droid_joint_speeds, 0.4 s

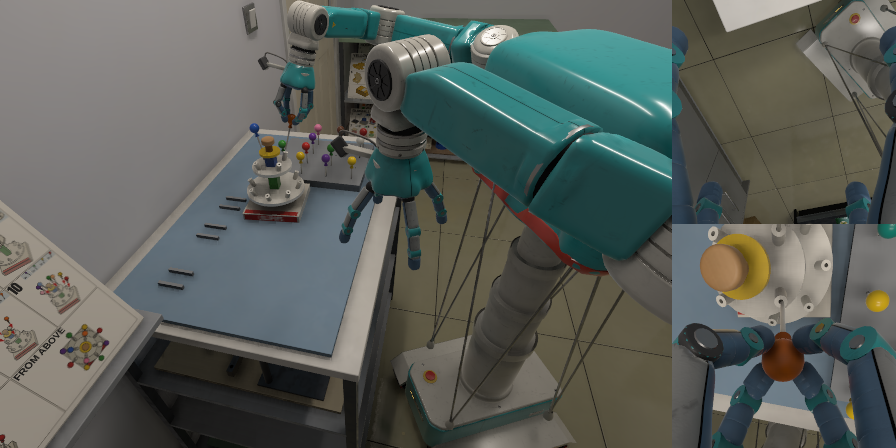R joints 66 76 -47 102 -91 86 21, 509 -359 1091, 29 10 -95, -90 -31 -31, 20, tips 0 -17 122, 16 0 122, 0 16 122, -17 0 122. L joints 98 48 -70 100 -74 96 -16, 430 128 1125, 0 0 -100, 0 -100 0, 126, tips 0 73 123, 73 0 123, 0 -73 123, -73 0 123. Torso joints 480. Base. Camera 593 505 1473, -16 -75 -64, -97 24 -4

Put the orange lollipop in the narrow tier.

[-0.03, 0.03, -0.03, -0.04, 0.08, -0.11, -0.07, 0.96, 0.000, 0.000, 0.000, 0.000, 0.000, 0.000, 0.000, 0.000, 0.000, 0.000, 0.000, 0.000, 0.00, 0.00, 0.00, 0.00, 0.00, 0.00, 0.00, 0.00, 0.000, 0.000, 0.000, 0.000, 0.000, 0.000, 0.000, 0.000, 0.000, 0.000, 0.000, 0.000, 0.000, 0.000, 0.000, 0.000]
